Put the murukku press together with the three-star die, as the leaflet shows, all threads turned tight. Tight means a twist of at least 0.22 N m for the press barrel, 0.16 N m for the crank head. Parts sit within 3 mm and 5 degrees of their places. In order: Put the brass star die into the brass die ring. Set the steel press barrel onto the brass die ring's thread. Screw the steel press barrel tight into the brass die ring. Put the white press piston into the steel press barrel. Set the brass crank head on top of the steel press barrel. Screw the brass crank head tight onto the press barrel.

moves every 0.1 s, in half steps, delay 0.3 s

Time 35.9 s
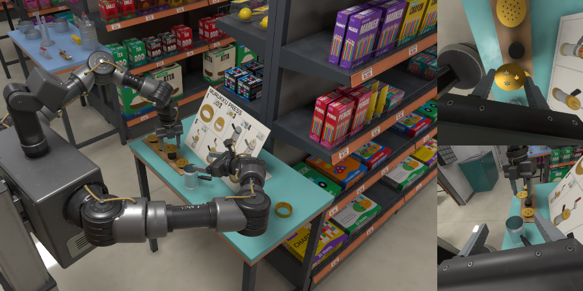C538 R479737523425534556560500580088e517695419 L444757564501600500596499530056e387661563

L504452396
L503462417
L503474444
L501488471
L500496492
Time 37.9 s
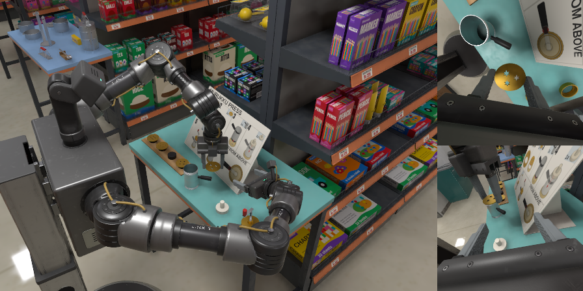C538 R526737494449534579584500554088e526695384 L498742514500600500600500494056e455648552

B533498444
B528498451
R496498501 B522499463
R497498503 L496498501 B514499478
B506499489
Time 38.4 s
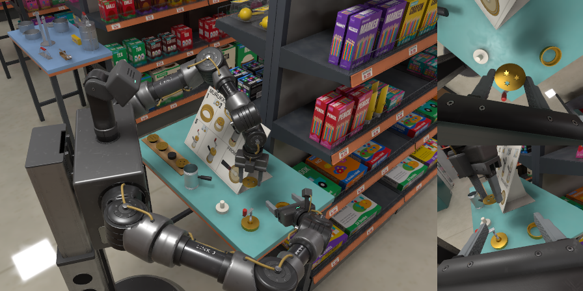C538 R550738470468534588594500534088e525695364 L527742495500600500596500472056e489648543

R496496507 L495498505500498498500
hold
hold
hold
L502500500
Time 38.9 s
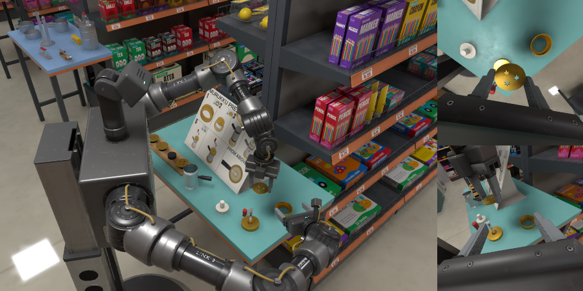C538 R554737463473534590596500529088e524695357 L533742489501600500594499467056e502648538

hold
hold
hold
hold
hold
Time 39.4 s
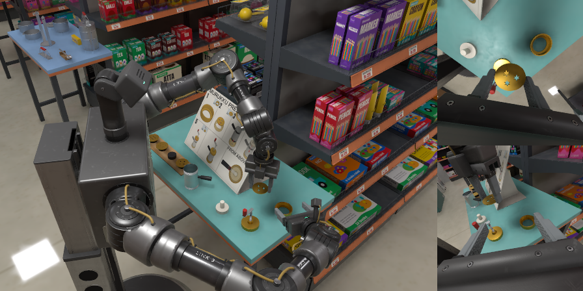C538 R555737463473534590596500529088e524695357 L533742489500600500594500467056e502648538

L515514505 B500500500
L533532509
L557556515
L574572519
L585580521
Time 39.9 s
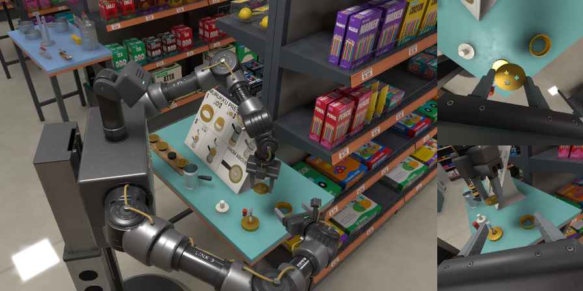C538 R555737463473534590596500529088e524695357 L535744490500600500594500467056e503649538

L583578520
L566562517
L544544512
L522522507
hold
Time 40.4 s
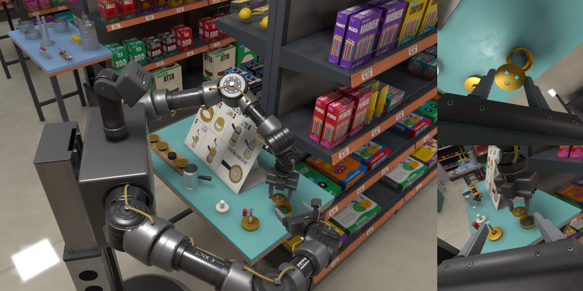C538 R555737463473534590596500529088e524695357 L556764495500600500594500467056e509668529

hold
hold
L500516500
L502534500
L500540500e504540499
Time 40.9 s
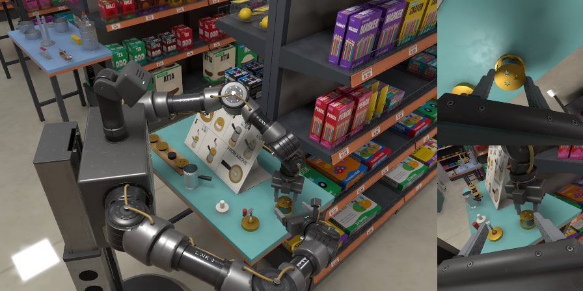C538 R555737463473534590596500529088e524695357 L559767496501600500594499467056e509671527

L500532502e505534503
L499518502
hold
hold
hold
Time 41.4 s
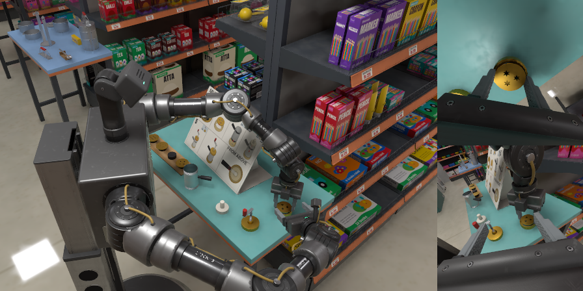C538 R555737463473534590596500529088e524694357 L559774496500600500594500467056e510678527

hold
hold
L500500500500500500510
hold
hold
hold
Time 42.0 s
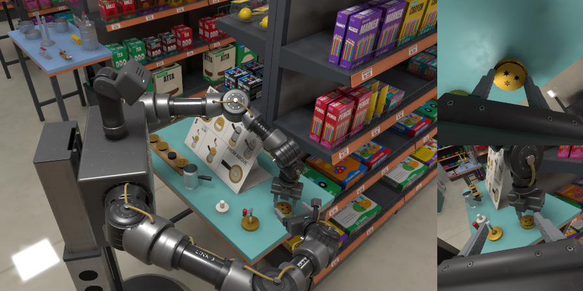C538 R555737463473534590596500529088e524694357 L559775496500600500594499467056e510678526

hold
hold
R506516492 L500480500
R514536482 L500458500
R526562469 L500432500
R534582461 L492414500500494502500
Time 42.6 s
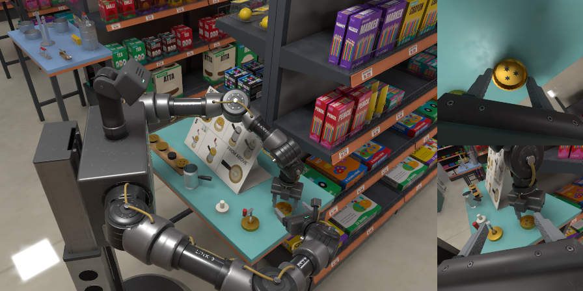C538 R555737463473534590596500529088e524694357 L559775496500600500594500467066e510678526

R539592456 L462414503500464502500
R537588456 L425432505500428502500
R529570466 L401452509500408500500
R520548479 L396470510500400500503e486484579
R510524489 L397480516498396500500e481470566
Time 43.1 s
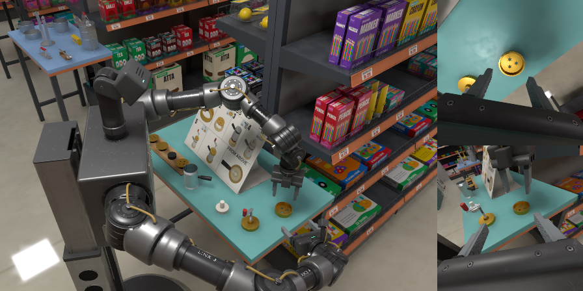C538 R563757453473534590596500529088e525703363 L553755496500600500599500485066e508663536

L401486523499394502506e478466556
L405488535500396502500e477476561
L413492547500396502504e475478561
L418496561499396502500e471484568
L424496569499394502500e467494578
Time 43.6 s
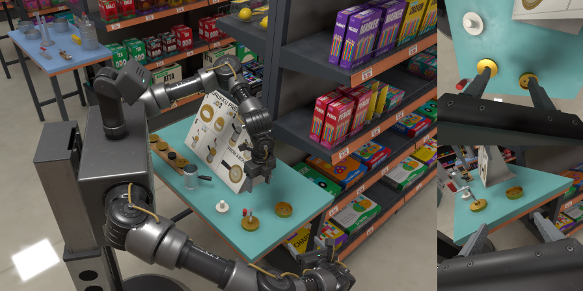C538 R567765449473534590596500529088e525707366 L527748500501600500572499569072e502656554

L430498578499396502500e461504587
L437500583500400502500e457504586
L451500571500418502500e461504569
L464500556500440502500e467502553
L483502531500468502500
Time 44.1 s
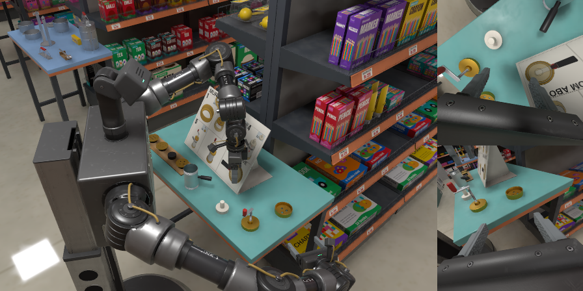C538 R567765449473534590596500529088e525707366 L508747517501600500487501599076e493654574

L494502510500488502500
hold
hold
B499500501
B490500507
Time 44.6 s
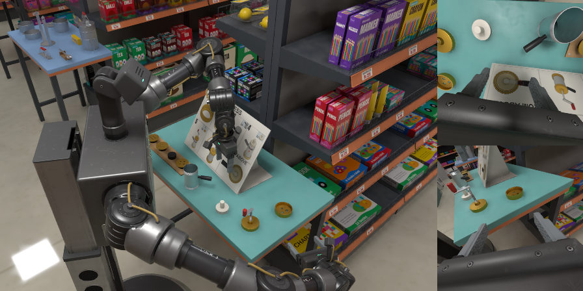C538 R567765449473534590596500529088e525707366 L501747527500600500451500587076e488655582

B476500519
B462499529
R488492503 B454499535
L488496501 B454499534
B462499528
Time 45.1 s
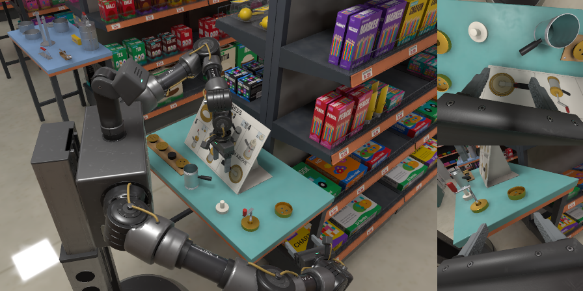C538 R564766453470534589595501532088e523707368 L496747528499600500449500586076e480655583

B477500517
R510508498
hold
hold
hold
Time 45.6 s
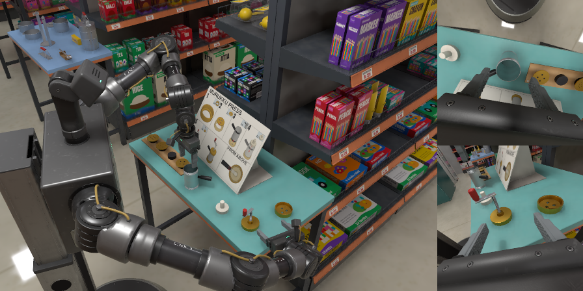C538 R541765465461534585591499542088e512707376 L465747532501600500440501580076e446655585

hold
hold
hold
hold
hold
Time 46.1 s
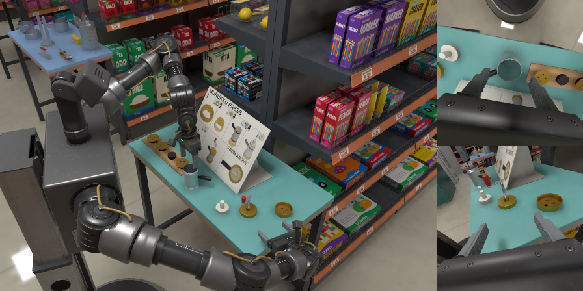C538 R542765464461534585591500542088e512707376 L466747532500600500440500580076e446655585

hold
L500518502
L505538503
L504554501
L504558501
